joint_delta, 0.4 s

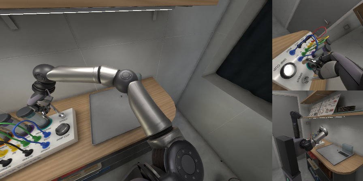R joints 109 16 80 67 -60 -58 -19, 571 91 1042, 0 0 -100, 40 91 0, 0, tips 14 41 101, 21 45 105, 4 36 100, -8 37 47. Torso joints 735. Base. Head -43 45. Camera 113 -56 1411, 52 -48 -70, -68 -74 0

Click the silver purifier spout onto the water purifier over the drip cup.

R499499502495504497498534t499476503i500517500m501528505r500497507 B500500500
